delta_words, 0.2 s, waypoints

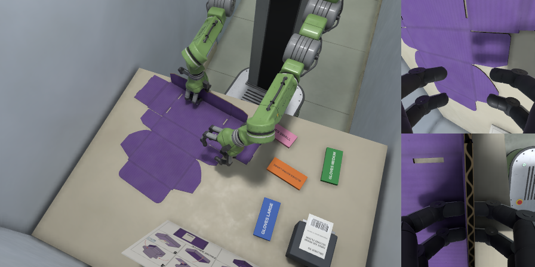R -87 1080 735, -2 100 -3, 58 4 81, 0, tips 19 -9 128, 18 5 129, -18 6 128, -18 -9 130. L -31 994 455, -59 80 14, 59 54 -61, 48, tips 19 32 130, 18 -32 131, -18 -32 130, -18 32 130. Base. Camera 1080, -6 88 46, 100 7 0

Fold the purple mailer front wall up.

R up 1 away 1 tipaway 0t500512491i500480484m500481485r500523483 L right 0 open 1t500500500i500499500m500500500r500500500 B500500500
